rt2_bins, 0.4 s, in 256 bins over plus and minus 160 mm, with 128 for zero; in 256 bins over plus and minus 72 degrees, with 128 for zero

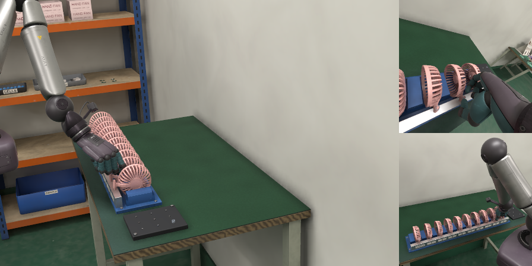R 360 -180 843, 12 5 -99, 41 -91 0, 7, tips 18 31 107, 18 63 108, 6 44 72, -10 41 63, -22 40 56. Base. Camera -249 -1376 1408, 58 74 -32, 77 -63 -5

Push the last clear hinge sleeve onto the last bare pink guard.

0 126 127 136 128 128 128 239 128 128 128 128 128 128 128 128 129 128 128 130 129 127 130 128 128 128
